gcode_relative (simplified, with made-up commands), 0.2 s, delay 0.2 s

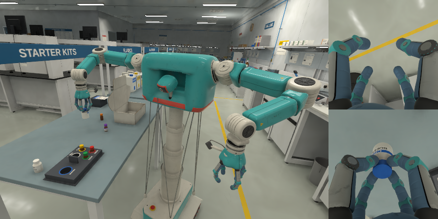R 355 -465 152, 0 1 -100, 81 59 1, 22, tips 0 -18 123, 16 0 123, 0 18 123, -20 0 123. L 380 417 101, -1 0 -100, -77 -64 1, 54, tips 0 34 123, 34 0 123, 0 -34 123, -33 0 123. Base. Camera 901 448 538, -80 -48 -36, -53 85 4

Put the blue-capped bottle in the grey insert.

T1 G91 G1 X0.2 Y1.0 Z-0.1 A0.0 B0.0 C0.0 S7.9
T1 M100 (middle) -1.0 0.0 0.0
T1 M100 (ring) 1.1 0.0 -1.0
T2 G91 G1 X-1.9 Y1.3 Z0.3 A0.0 B0.0 C0.0 S54.2
M100 (base) -19.2 -3.0 3.8
